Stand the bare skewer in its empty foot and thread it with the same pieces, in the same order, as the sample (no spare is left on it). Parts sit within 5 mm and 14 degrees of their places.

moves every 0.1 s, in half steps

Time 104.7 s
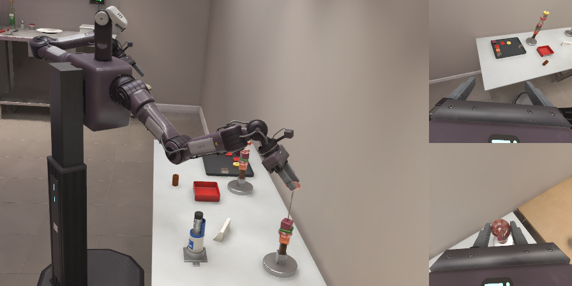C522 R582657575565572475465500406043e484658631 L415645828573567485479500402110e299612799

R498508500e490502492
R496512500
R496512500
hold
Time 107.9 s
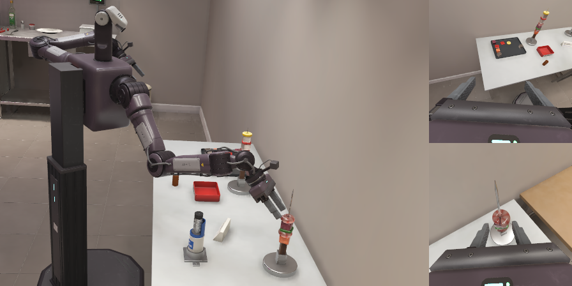C522 R573685579565571475465500406051e469674631 L415645828573567485479500402110e299612799

R439488567500496500500e483550557
R454502590500494500500e489550570
R465510602502492500500
R469512605502490500500
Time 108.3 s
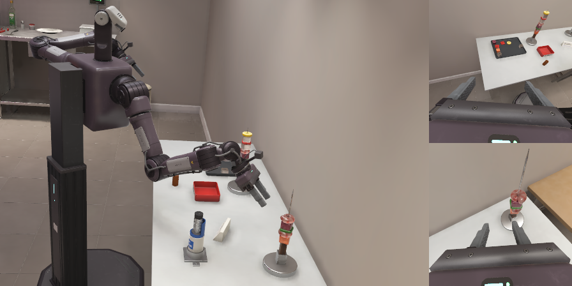C522 R564686596567571478468500405051e465685645 L415646828573567485480500402110e299612800

R471512605500490500500
R471514605500490500500e476532571
R471514607502490500500
R473514607502490500500
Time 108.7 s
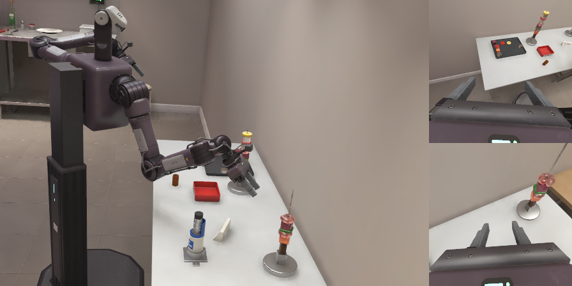C522 R557689622568571483476500403051e460692659 L415645828573567485480500402110e299612799

R473514605500490500500
R471514605500490498500
R471514605502490498500e435518519
R471514603502490500500
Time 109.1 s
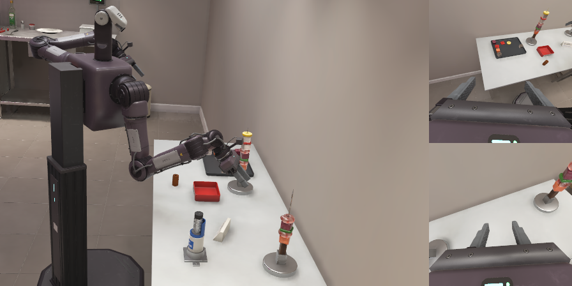C522 R551692645570571488483500401051e447697666 L415645828573567485479500402110e299612799

R473514603500490500500
R475514603500490500500
R473514601502490500500
R473514603502488498500
